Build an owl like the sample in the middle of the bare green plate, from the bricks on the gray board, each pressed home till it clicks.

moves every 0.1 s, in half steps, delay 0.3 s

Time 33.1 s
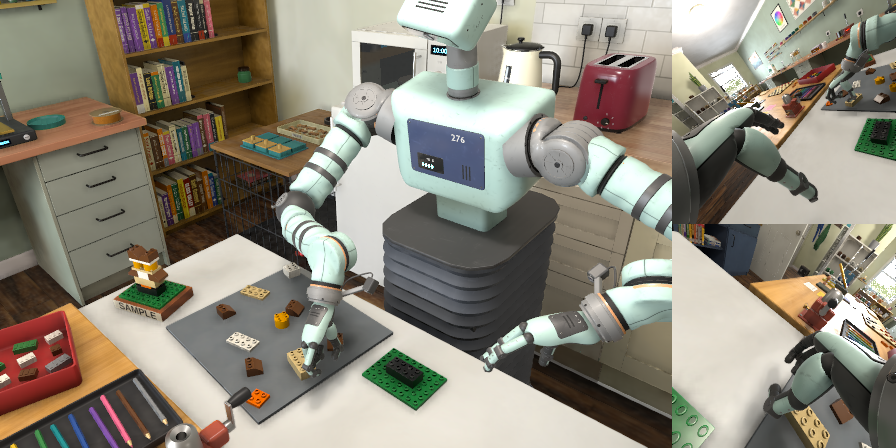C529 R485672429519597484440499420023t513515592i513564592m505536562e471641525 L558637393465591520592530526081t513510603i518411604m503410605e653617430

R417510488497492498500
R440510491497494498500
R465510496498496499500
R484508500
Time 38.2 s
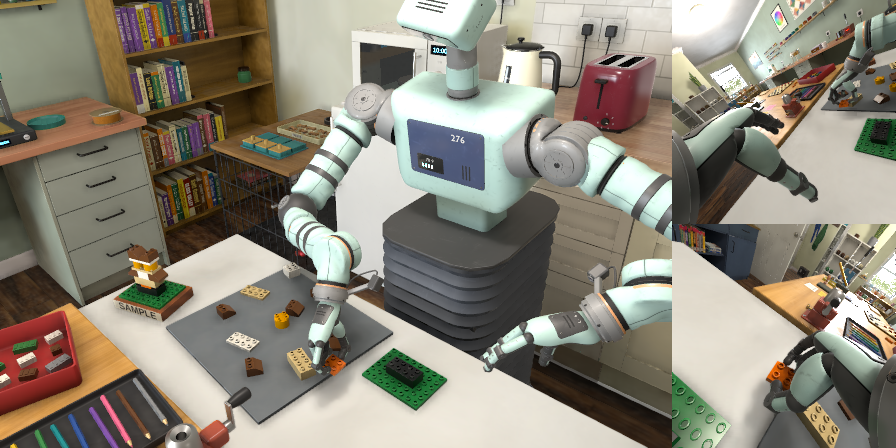C529 R494672430523596481437499422016t514519591i514558592m505538554e473643526 L558637393465591520592530526081t513510603i518411604m503410605e653617430

R578514517500508500500e553522488
R561518514500506500500e543518492
R539520508501504498500e527510497
R519516506
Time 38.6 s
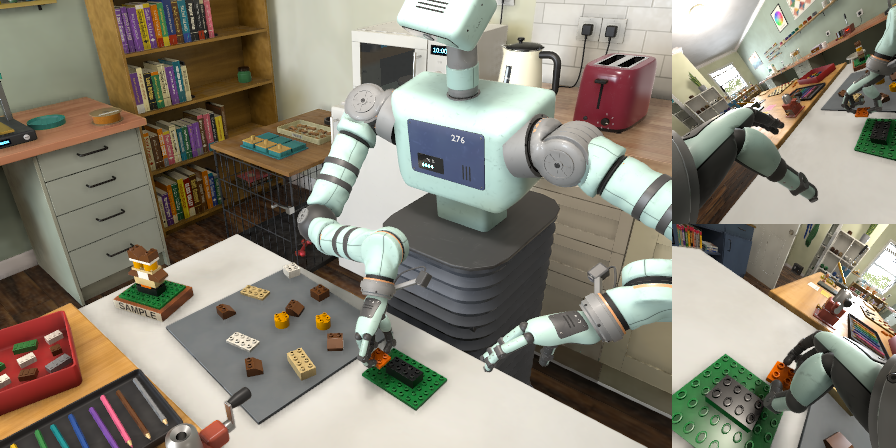C529 R512673433521596480433499426016t514519591i514558592m505538554e484649523 L558637393465591520592530526081t513510603i518411604m503410605e653617430

R507510504500500500500
R501504503
hold
hold
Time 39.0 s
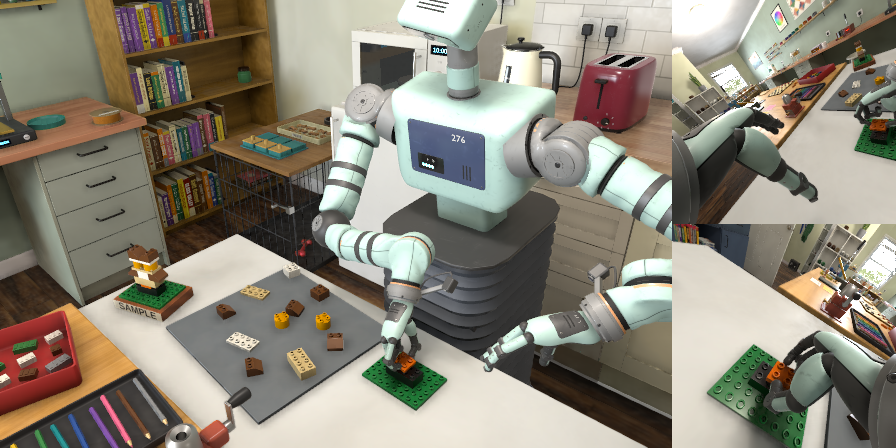C529 R524677435521596479430500429016t514519591i514558592m505538554e491652522 L558637393465591520592530526081t513510603i518411604m503410605e653617430

hold
R499498502487494499500
R501498503476490498500
R500498504482492499500
R500498504
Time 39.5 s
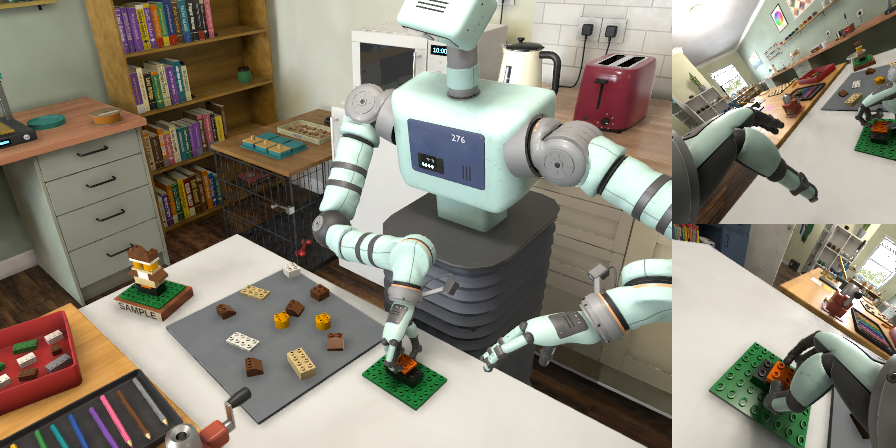C529 R524678435521596479430499429016t514519591i514558592m505538554e491653523 L558637393465591520592530526081t513510603i518411604m503410605e653617430

R501498503
hold
Rt498502499i501494498
hold
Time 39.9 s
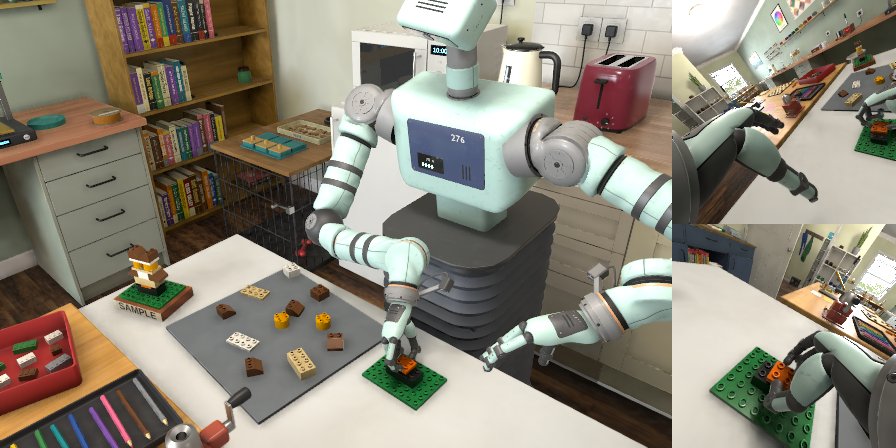C529 R524679435523592469434491426016t514519591i514558592m505538554e487653526 L558637393465591520592530526081t513510603i518411604m503410605e653617430

hold
hold
R498496503492500493500
R498494503488500489500
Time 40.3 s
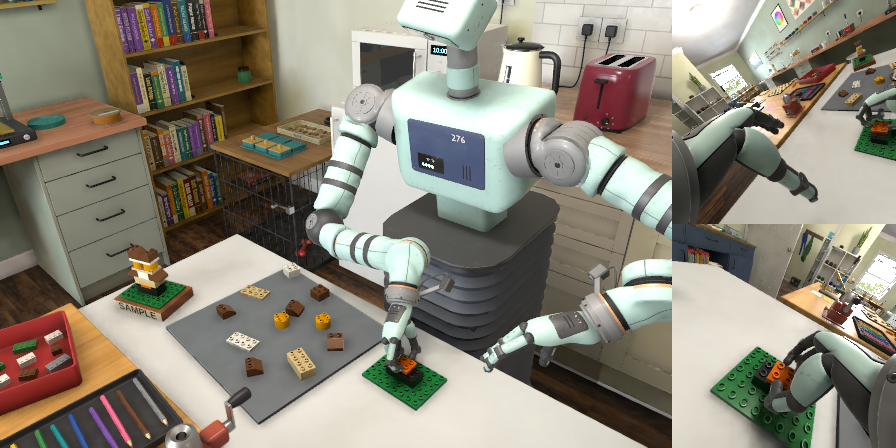C529 R525679435523592469434491426016t513519591i514558592m505538554e487653526 L558637393465591520592530526081t513510603i518411604m503410605e653617430

R498496503493500492500
R501498503498500496500
hold
hold
